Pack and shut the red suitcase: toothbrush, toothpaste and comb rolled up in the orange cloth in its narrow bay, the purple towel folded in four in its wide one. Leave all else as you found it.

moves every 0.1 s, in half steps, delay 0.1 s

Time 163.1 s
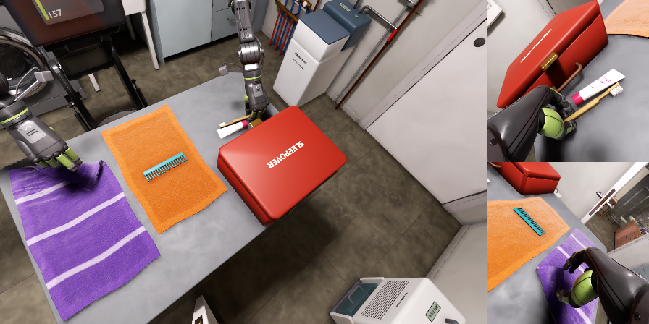C562 R408657325500600500575500434040t515519624i524575625m507574625r490540566l479539560e313608330 L538679393500600500454500589006t515466624i523445625m506445626r490460561l479460555e510612487

L500492502t501483494m500510495r500499497l500499498
L498478500e502486502
L498462500
L496448498r499499498l500499498
L492440496
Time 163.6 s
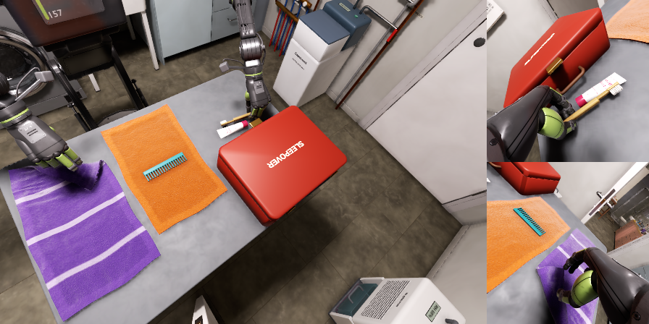C562 R408657325500600500575500434040t515519624i524575625m507574625r490540566l479539560e313608330 L538674393500600500454500589006t515466624i523445625m507446625r491459558l479459553e510610487

L485438487500498500500
L475440475
L462448458500498500500
L449460443500496500500
L438472431500496500500
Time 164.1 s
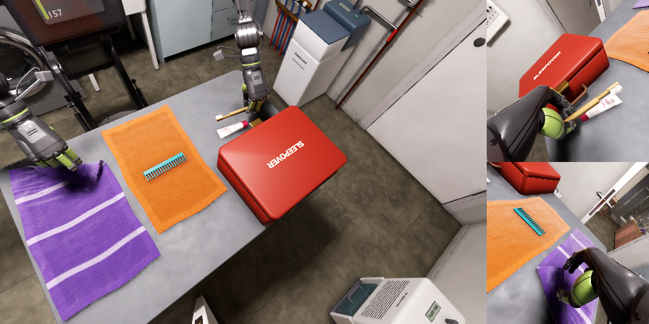C562 R408657325500600500575500434040t515519624i524575625m507574625r490540566l479539560e313608330 L532660386500600500452500588006t515466624i523445625m507446625r490458556l478459551e511607484

L430484422500496500500e508500426
L428492420e503506414
L428496420500496500500e498508416
L428498420
L428498420500496500500
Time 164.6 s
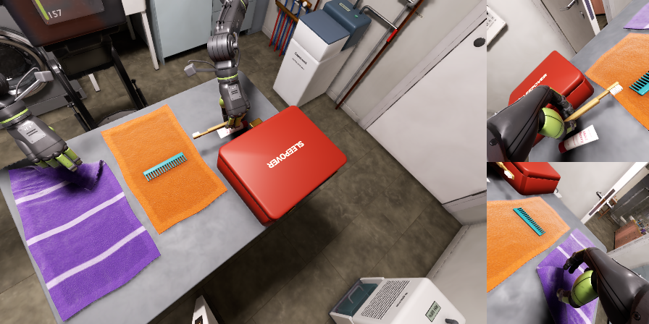C562 R408657325500600500575500434040t515519624i524575625m507574625r490540566l479539560e313608330 L513657364500600500449500586006t515466624i523445625m507446625r490458556l478459551e512608464

L428496420
L430498422498496500500
L432500422
L430506422500496500500e459502406
L436518431500496500500e456504416
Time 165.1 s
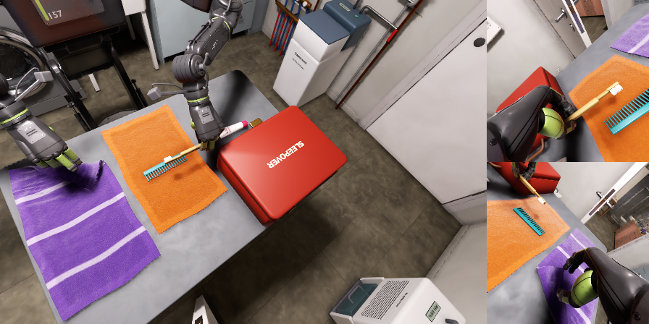C562 R407657325500600500575500434040t515519624i524575625m507574625r490540566l479539560e313608330 L495658342500600500447500585006t515466624i523445625m507446625r490458556l478459551e506611440

L447534441
L462550458498498500500
L477558475498496500500
L489558489
L496554498
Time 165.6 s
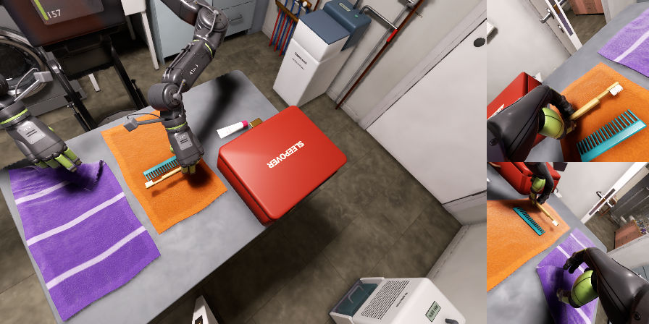C562 R407657325500600500575500434040t515519624i524575625m507574625r490540566l479539560e313608330 L484670329500600500444500583006t515466624i523445625m507446625r490458556l478459551e496616423

L500540502
L500524504
L500510502
hold
hold
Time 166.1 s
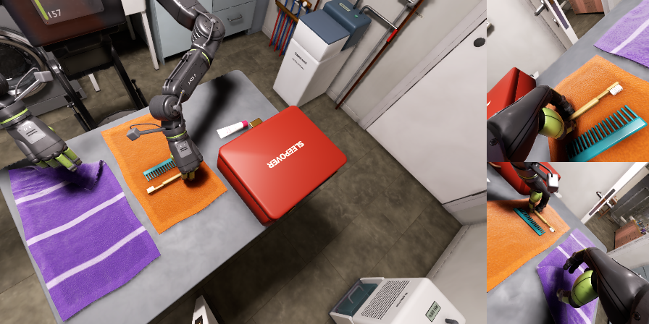C562 R407657325500600500575500434040t515519624i524575625m507574625r490540566l479539560e313608330 L483678329500600500444500583006t515466624i523445625m507446625r490458556l478459551e494621423

hold
hold
L502498504i499507497m499511494r500499499
L502498506
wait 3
L502496502t500491498i500503499m498505498
L502494502t500499500i500500501m500501500
L500492502t500502500i500498500m500498500
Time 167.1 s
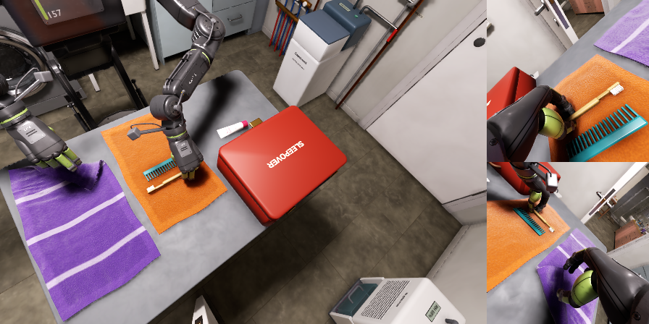C562 R407657325500600500575500434040t515519624i524575625m507574625r490540566l479539560e313608330 L484678329500600500444500583006t516467624i523445625m508446625r490457556l478459551e494621423

Lt500504500i500496500m501496500
Lt500510499i501489499m501486499r500501502l500501502
L500496504t500517499i500482500m500479499r500502506l501503503
L500488504t500511500m499484500r500501505l500502505
L502476502t499505500m498492500r500501503e504482496
